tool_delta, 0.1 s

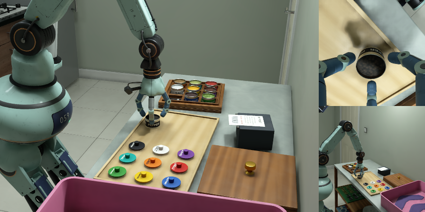R -23 633 1275, 1 100 0, 5 0 100, 62, tips 0 -39 146, 34 19 146, -34 19 147. Base. Camera 1484, 0 42 91, 100 0 0

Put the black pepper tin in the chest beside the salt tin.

R500500505500500500481t500511500i490494500m510494500
